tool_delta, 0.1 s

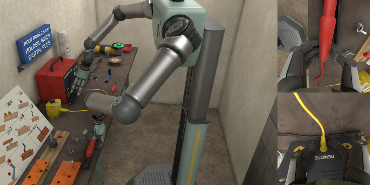R -379 844 1414, -35 94 -2, -8 -5 -100, 27, tips 0 -23 144, 23 89 140, 0 21 146, -23 90 139. L -207 877 927, -20 98 6, -98 -21 5, 26, tips 0 24 145, 23 -20 146, 0 -20 146, -23 -18 146. Base. Camera 900, 2 53 85, 100 -3 0

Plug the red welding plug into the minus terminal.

R526502484500500500505t500498501i500510492m500502500r500510492 L500500499500500500485t500477491i500512496m500514495r500510497 B500500500
